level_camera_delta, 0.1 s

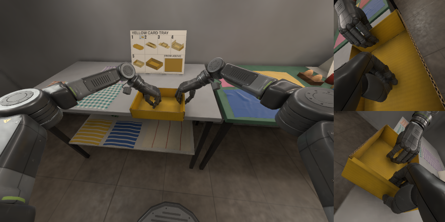R 81 392 454, -14 99 1, -99 -14 9, 9, tips 15 37 123, 19 61 125, 5 61 124, -12 62 120, -28 60 109. L -76 412 449, 1 100 1, -100 1 -8, 0, tips 14 -48 117, 23 -43 123, 3 -48 123, -12 -51 121, -28 -53 109. Base. Head 6 36. Camera 1267, -1 71 70, 100 2 0

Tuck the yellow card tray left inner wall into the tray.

R500498502501501507491t504529485i501480493m500491496r500498499l501497499 L497514499499500501500t496507502i505492503m500497502r500500500l500500500 B500500500
